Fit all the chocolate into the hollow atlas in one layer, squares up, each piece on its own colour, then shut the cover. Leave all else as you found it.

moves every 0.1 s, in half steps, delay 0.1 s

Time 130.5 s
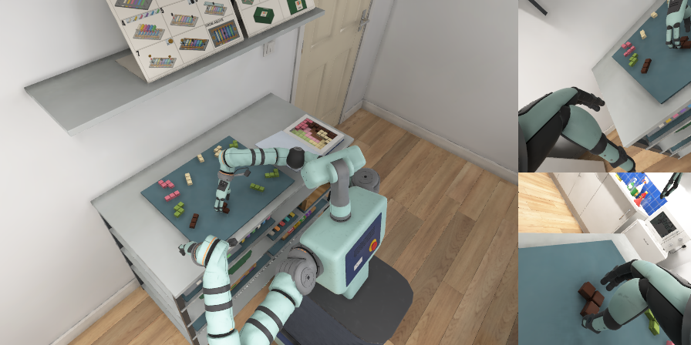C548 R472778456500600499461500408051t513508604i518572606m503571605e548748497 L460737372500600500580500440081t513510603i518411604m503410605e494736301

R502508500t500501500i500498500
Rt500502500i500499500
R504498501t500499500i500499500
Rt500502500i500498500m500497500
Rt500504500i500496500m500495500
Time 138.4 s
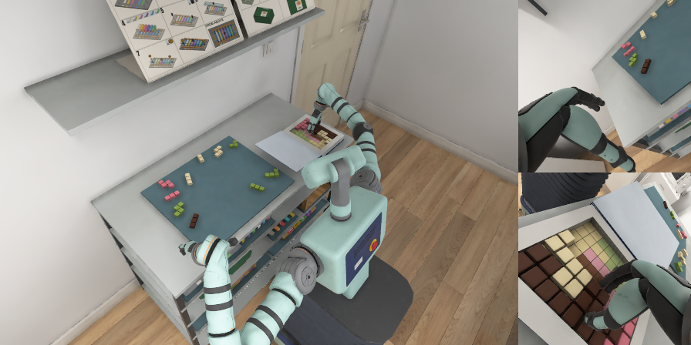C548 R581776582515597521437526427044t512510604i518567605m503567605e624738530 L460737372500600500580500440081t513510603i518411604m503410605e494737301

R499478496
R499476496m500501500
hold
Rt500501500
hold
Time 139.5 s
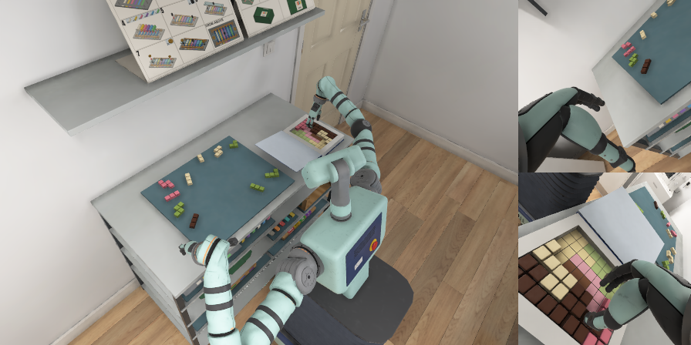C548 R576765582516597519430524433046t512510604i518569605m503569605e616733531 L460737372500600500580500440081t513510603i518411604m503410605e494737301

R440486506497536504500m500502500
R441490502497534506500t500498500i500501500
R441490500497534508500t500498500i500502500m500502500
R441492498497536506500m500502500
R442494494499536506500t501498500i500502500m500502500
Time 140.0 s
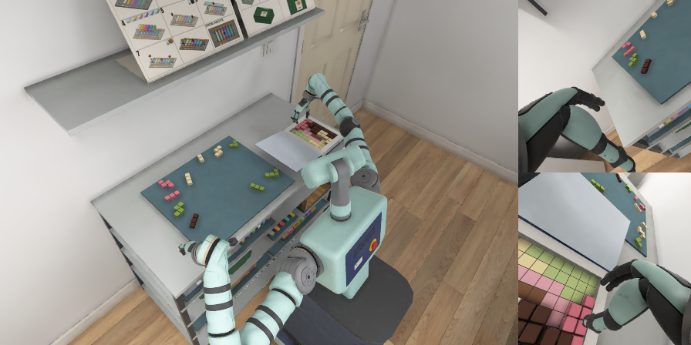C548 R559762584516598509410518460052t512507604i518572605m503571605e605732531 L460737372500600500580500440081t513510603i518411604m503410605e494737300

R441496490499534508500t501498500i500502500m500502500
R439496488499534508500t500498500m500502500
R438496483499534508500t500498500i500502500m500502500
R439496479499534508500t500498500
R440498474499534508500t500498500i500502500m500502500
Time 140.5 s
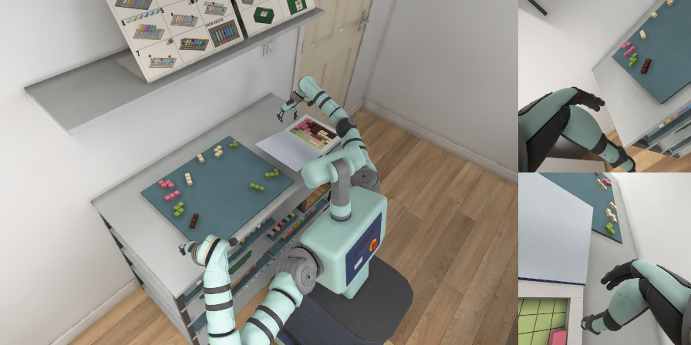C548 R541762581512599502401512492057t513505604i518574605m503574605e604733531 L460737372500600500580500440081t513510603i518411604m503410605e494737300

R439498467501534508500t500498500
R436498461501536506500
R433496452501534506500e494494497
R433496440501534508500
R434496432501534508500
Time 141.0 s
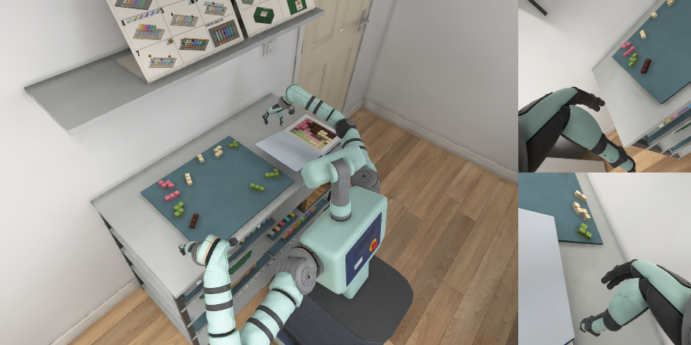C548 R522762570507600500403507525061t513503604i518576605m503576605e603733531 L460737372500600500580500440081t513510603i518411604m503410605e494737301

R436496424501530508500
R441496419501526506500
R451498419501522504500
R460496426499518504500
R471498442499512504500
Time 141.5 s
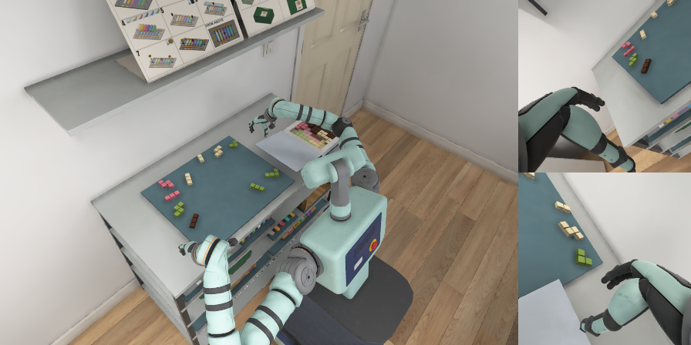C548 R504762548501600500414501550061t513503604i518576605m503576605e597730529 L460737372500600500580500440081t513510603i518411604m503410605e494737301

R483498459500508502500
R493498479
R501498494
hold
hold
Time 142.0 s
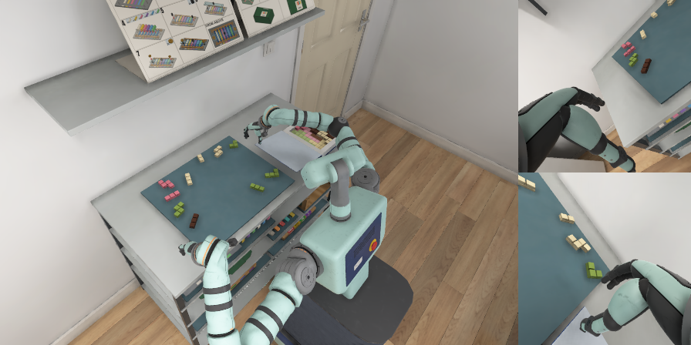C548 R501762542500600500415500553061t513503604i518576605m503576605e595730529 L460737372500600500580500440081t513510603i518411604m503410605e494737301

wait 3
R504496501
hold
hold
R502498500
hold
B503503500
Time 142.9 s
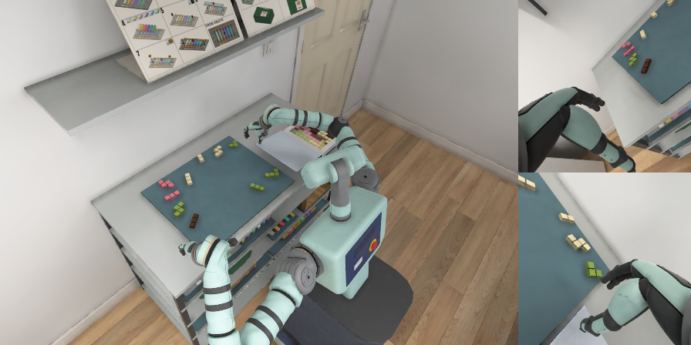C548 R501762542500600500415500553061t513503604i518576605m503576605e595730529 L460737372500600500580500440081t513510603i518411604m503410605e494737301

B510510500
B520520499
B529529499
B536536499
B539540499
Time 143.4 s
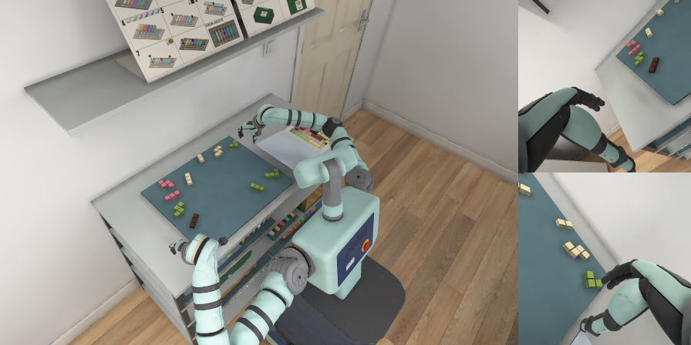C548 R488762542500600500415500553061t513503604i518576605m503576605e577730528 L446736372500600500580500440081t513510603i518411604m503410605e476737300

B539540499
B536537499
B531531499
B522522499
B512512499
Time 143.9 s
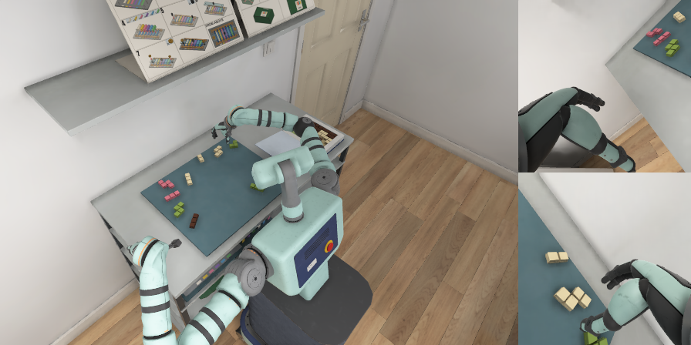C548 R458763541501600500416501554061t513503604i518576605m503576605e553730527 L415737371500600500580500440081t513510603i518411604m503410605e450737299

hold
hold
hold
hold
hold
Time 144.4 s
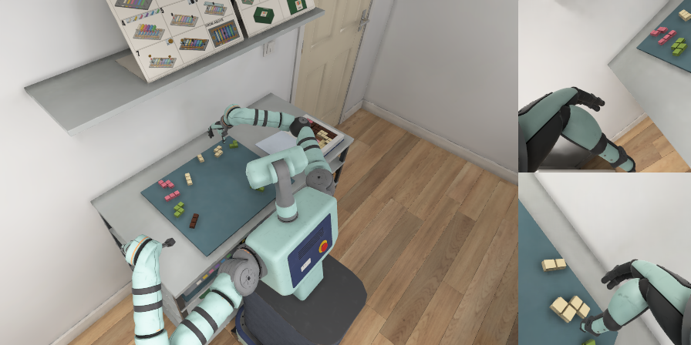C548 R459762541500600500416500554061t513503604i518576605m503576605e551730527 L416736371500600500580500439081t513510603i518411604m503410605e449737299

hold
hold
hold
hold
hold
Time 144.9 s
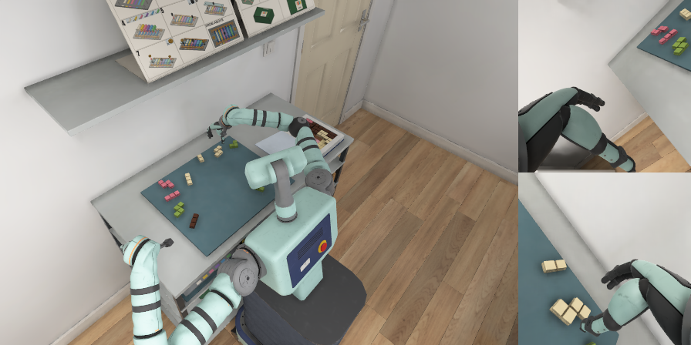C548 R458762541500600500416500554061t513503604i518576605m503576605e551730527 L415737371500600500580500439081t513510603i518411604m503410605e449737299

R502524498t500506500i500495500m500495500
R505550495
R505558495i500495500m500495500
R505554495t500504500m500499500
R505540497t500505500i500497500m500498500
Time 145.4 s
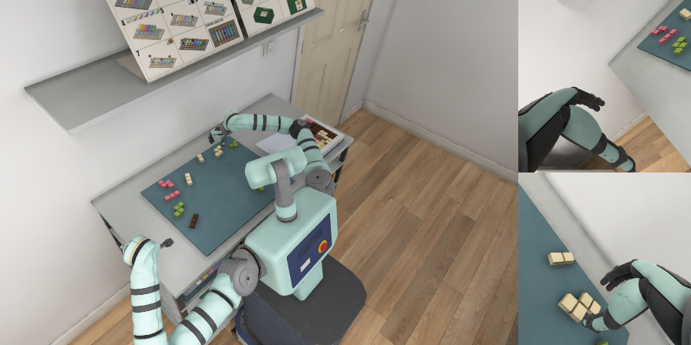C548 R458775540500600500416500554050t513509604i518570605m503571605e553736527 L415737371500600500580500439081t513510603i518411604m503410605e449737299

R502526498t500501500i500499500
R502516498t500499500
R502508500
hold
hold
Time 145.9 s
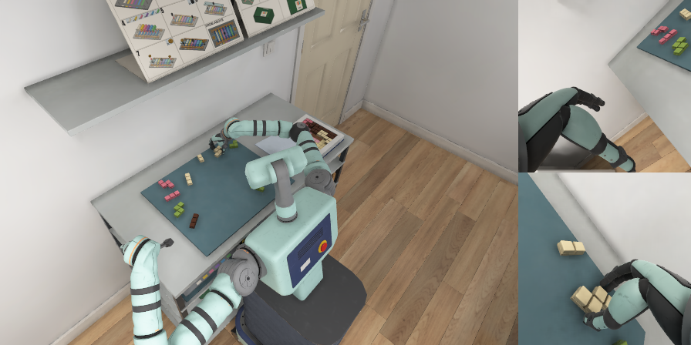C548 R458779540500600500416500554047t513509604i518569605m503569605e553738528 L415737371500600500580500439081t513510603i518411604m503410605e449737299

Rt500503500i500497500m500497500
Rt500505500i500495500m500495500
Rt500505500i500495500m500495500
Rt500505500i500495500m500495500
Rt500501500i500499500m500499500
Rt500505499i500498499m500499499
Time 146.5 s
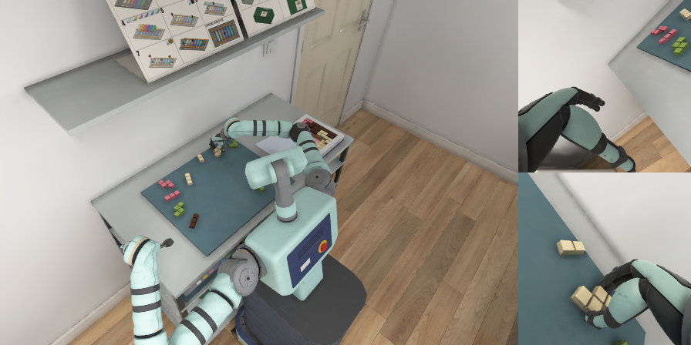C548 R458779540500600500416500554040t513512605i518565606m503565606e553738528 L415737371500600500580500439081t513510603i518411604m503410605e449737299

hold
Rt500506500i500497500m500498500
Rt500505500
hold
hold
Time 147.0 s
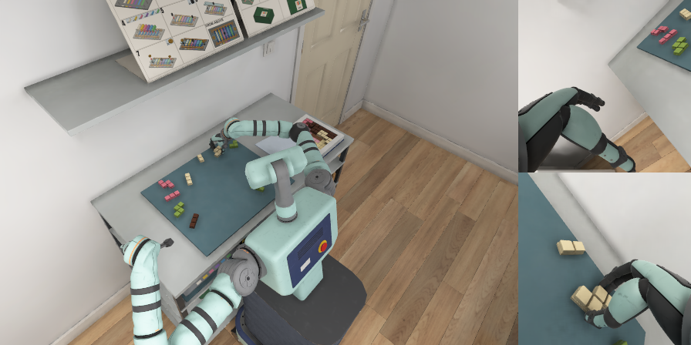C548 R458779540500600500416500554040t513513605i518565606m503565606e553738528 L415737371500600500580500439081t513510603i518411604m503410605e449737299

R504472499
R512444500
R538430504498502500500
R565432509498504498500
R589448513497504495500
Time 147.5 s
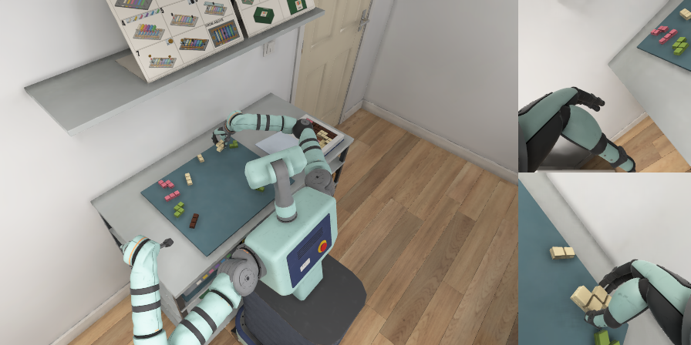C548 R466766541501600500417501555040t513513605i518565606m503565606e560731528 L415737371500600500580500439081t513510603i518411604m503410605e449737299

R603468515497504495500
R609484516497504493500
R611492517495504493500
R609496516495504493500
R611498517495504493500
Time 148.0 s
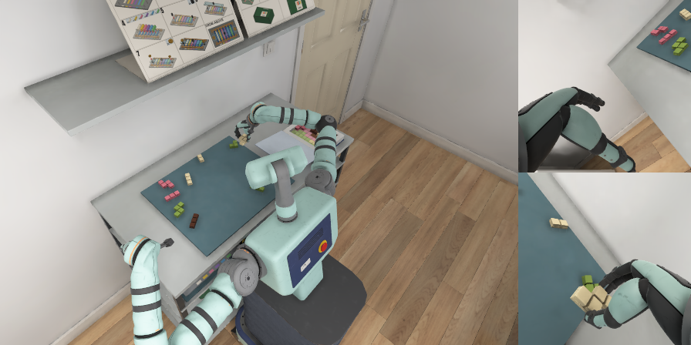C548 R495762545505600496419507558040t513513605i518565606m503565606e585725525 L415737371500600500580500439081t513510603i518411604m503410605e449737299

R611498517495504493500
R611498517495504493500
R611498517495504493500
R611498517495504493500
R609498516495504493500
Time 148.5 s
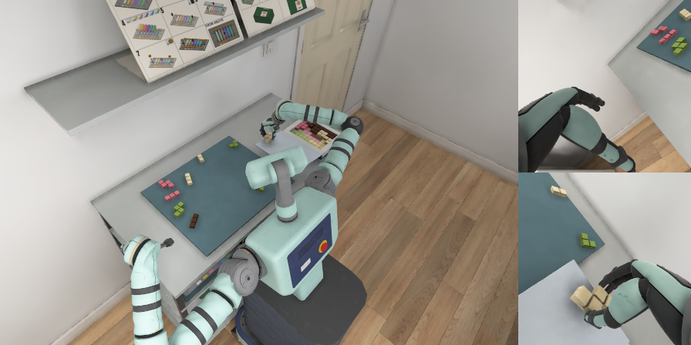C548 R528762549511599492422514561040t513513605i518565606m503565606e608716512 L415737371500600500580500439081t513510603i518411604m503410605e449737299

R609498516495504493500
R609498516497504493500e548476445
R609496516497504495500
R607496516495504495500
R607498514495506493500
